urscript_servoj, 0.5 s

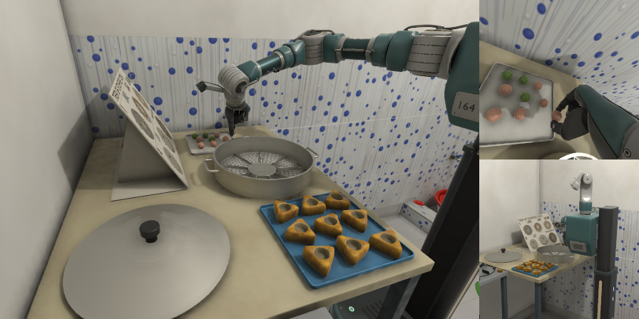R joints 90 68 -106 83 -115 100 -46, 473 -519 864, 0 0 -100, -47 -88 0, 8, tips 15 31 124, 15 64 125, 7 44 69, -10 41 61, -22 40 56. Torso joints 652. Base. Camera 787 320 1194, -34 -83 -45, -93 37 3
servoj([1.5756, 1.1926, -1.8493, 1.4524, -2.0026, 1.7494, -0.8000])
rq_move(233)
set_thumb([0.015, 0.031, 0.124])
set_index([0.015, 0.064, 0.125])
set_middle([0.007, 0.044, 0.069])
set_ring([-0.010, 0.041, 0.061])
set_little([-0.022, 0.040, 0.056])
set_torso([0.652])
set_base([0.000, 0.000, 0.0000])

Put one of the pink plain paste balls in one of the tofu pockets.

servoj([1.6688, 1.1739, -1.8314, 1.7966, -1.9717, 1.9080, -0.6809])
rq_move(255)
set_thumb([0.015, 0.033, 0.124])
set_index([0.015, 0.060, 0.125])
set_ring([-0.010, 0.041, 0.062])
set_little([-0.021, 0.039, 0.056])
set_base([0.000, 0.000, -0.0001])
